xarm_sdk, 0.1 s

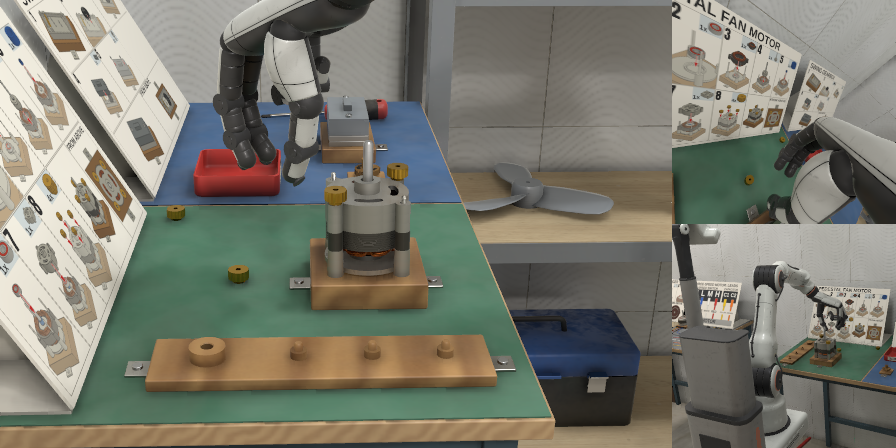R 703 -13 144, 0 -5 -100, 58 -82 4, 38, tips 21 37 176, 34 95 178, 8 96 178, -14 57 94, -30 56 84. Camera 729 882 450, -9 -92 -39, -100 10 0
arm.set_servo_cartesian([703.0, -12.9, 144.4, 177.5, 1.9, 35.1])
arm.set_gripper_position(235)
arm.move_thumb(20.8, 36.7, 176.3)
arm.move_index(33.7, 95.4, 178.0)
arm.move_middle(8.5, 95.8, 177.8)
arm.move_ring(-14.3, 56.7, 93.7)
arm.move_little(-30.5, 55.6, 84.2)

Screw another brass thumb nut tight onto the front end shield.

arm.set_servo_cartesian([713.5, -18.0, 141.5, 178.2, 1.2, 44.1])
arm.set_gripper_position(236)
arm.move_thumb(20.4, 35.9, 176.2)
arm.move_index(33.7, 95.4, 177.9)
arm.move_middle(8.5, 95.9, 177.7)
arm.move_ring(-14.4, 56.7, 93.5)
arm.move_little(-30.0, 55.4, 84.1)
